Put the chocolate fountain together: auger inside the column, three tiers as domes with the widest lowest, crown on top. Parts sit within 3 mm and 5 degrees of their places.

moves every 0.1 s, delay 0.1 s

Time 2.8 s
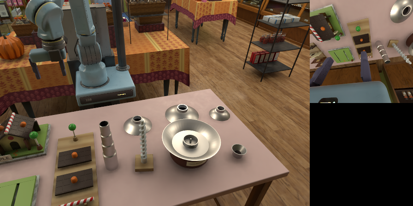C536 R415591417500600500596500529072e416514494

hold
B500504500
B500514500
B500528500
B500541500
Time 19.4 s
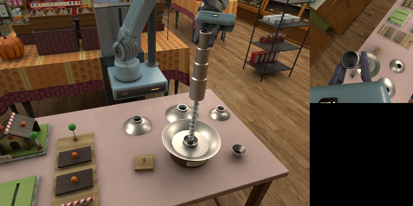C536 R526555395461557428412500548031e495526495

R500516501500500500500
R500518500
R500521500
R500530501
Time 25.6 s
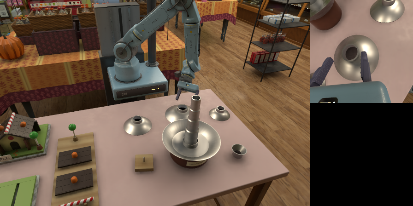C536 R525653467461558428412500547072e529544511

R499505495
R497510491
R497514488499500500500
R498514487499500500497
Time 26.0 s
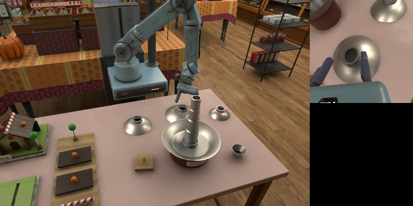C536 R525656464461558428412500547072e530546509

R499512489
R500509493500500500460
R501504497500500500460
R502501498500499500460
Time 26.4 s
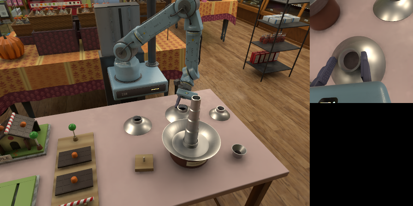C536 R524661460461557428412500548057e533551506

R501500499500499500460
R501500500500500500490
R500500500500500500490
R500498500500500500490
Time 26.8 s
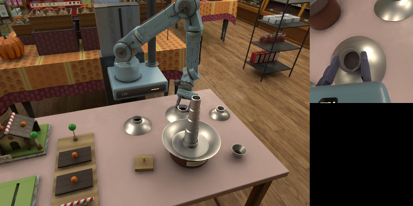C536 R525661460461557428412500547051e534552506

R500489500
R500476500
R499461498
R500450496
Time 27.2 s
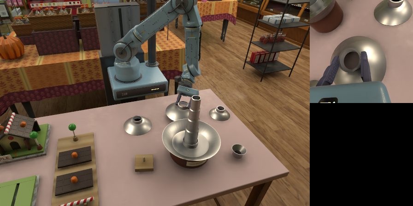C536 R525654460461557428412500547051e530547507

R500446493
R500445490
R500447487
R500447484
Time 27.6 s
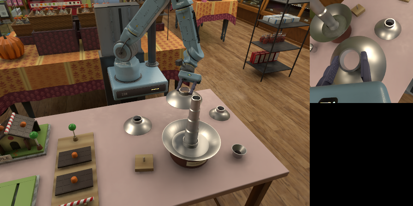C536 R524631456461557428412500547051e514531512

R500448481
R500449478
R501451475
R501453471
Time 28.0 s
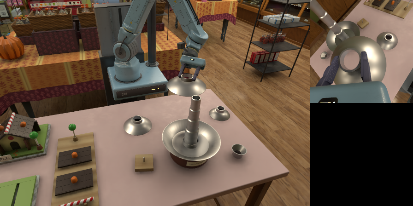C536 R524608448461557428412500547051e498521515

R501455467
R501458464
R501463459
R501469455
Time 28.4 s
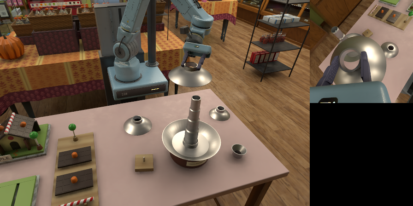C536 R524589433461557428412500547051e491518514

R502477451
R501487448
R501501448
R501512451
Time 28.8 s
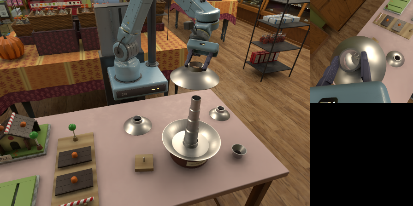C536 R524581411461557428412500548051e493521506

R502517463
R501517477
R501510490
hold
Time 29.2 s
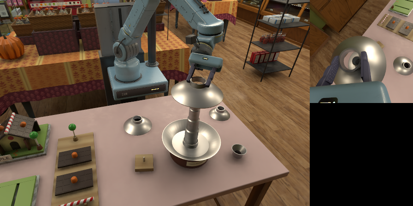C536 R524588397461557428412499548051e499528495

hold
hold
R500500500
hold
R500506500
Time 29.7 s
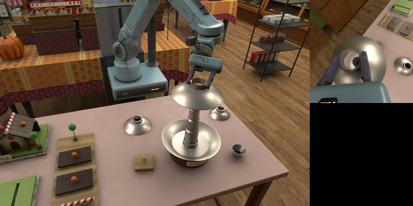C536 R524588397461557428412500547051e500529495

R500517500
R500529500
R500539500
R500544500
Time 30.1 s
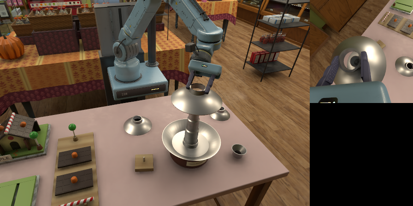C536 R524595397461557428412500547051e502530493

R500546500
R500541500
R500536501
R500528501
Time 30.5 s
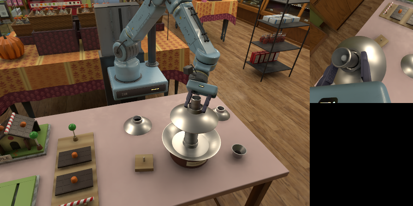C536 R524614397461557428412500547051e508537488

R500519500
R500518500
R500526500
R500528500
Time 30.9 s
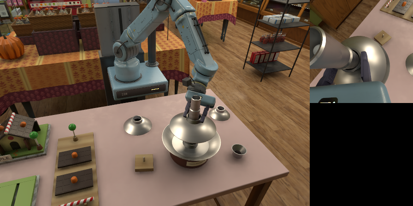C536 R524624397461557428412500547051e512542486

R500520500
R500510501
R500504500
hold
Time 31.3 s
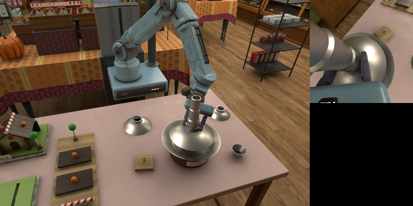C536 R524634397461557428412500547051e516546483

hold
R500501500500500500513
hold
hold
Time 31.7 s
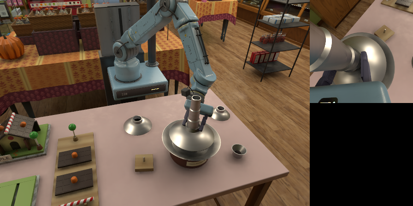C536 R524634397461557427412500547056e516546483

hold
R500499503500500500508
R500497510
R501493519
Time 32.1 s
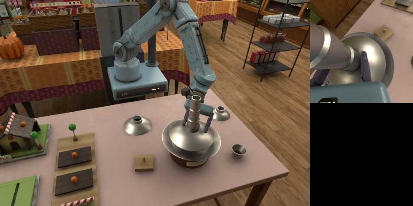C536 R524634398461557427412500547072e516546484

R503489527500502500500
R497487533500504500496
R484488538500507500500
R470493539500510500500
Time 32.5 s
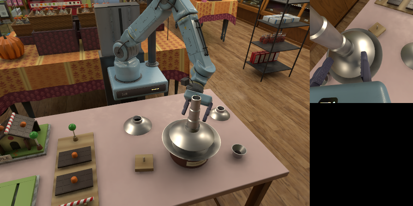C536 R524629410458557429414500551069e515541491

R463500536501511500500
R460508532501511500500
R458513528500511500500
R457519525500511500500
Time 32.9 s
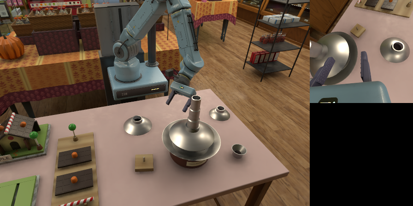C536 R508630426448557436422500563068e511534497

R457523523500511500500
R459526521500510500500
R461528521501510500500
R463530522501511500500
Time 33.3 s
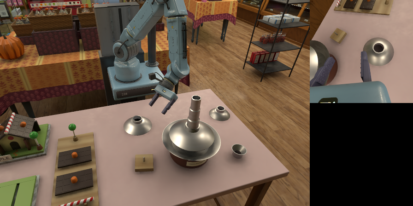C536 R490640436439557445433500574068e511535495

R466530523500511500500
R473526522500509500500
R482520519500507500500
R490512512500505500500
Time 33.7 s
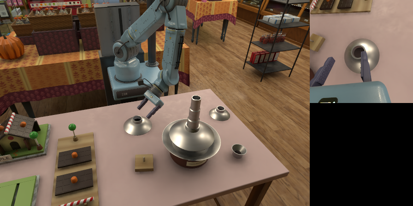C536 R477652446432558455445500583068e516543488

hold
R499500501
hold
hold
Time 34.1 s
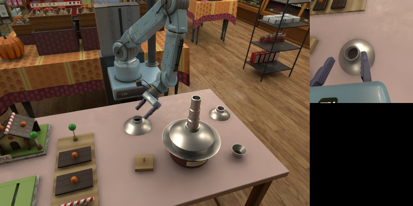C536 R475654448431558457447500585068e517545486

R497506497
R494511494
R492515492501500501500
R491515491500500501495
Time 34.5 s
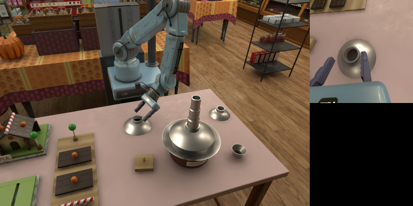C536 R474657446431558457447500585068e518548484

R494513491
R497509493500500500460
R500504496500500500460
R501501498500500500460
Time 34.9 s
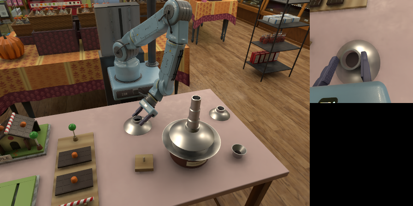C536 R471662443430557457448499585051e520554479

R501500499501499500460
R500500500501499500490
R500500500500500500490
R500499500500500500490
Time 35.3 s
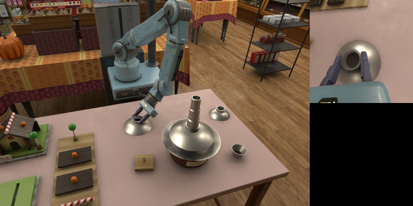C536 R472662443430557457447499585045e520554479

R500490500
R500479500
R502465499
R505455497
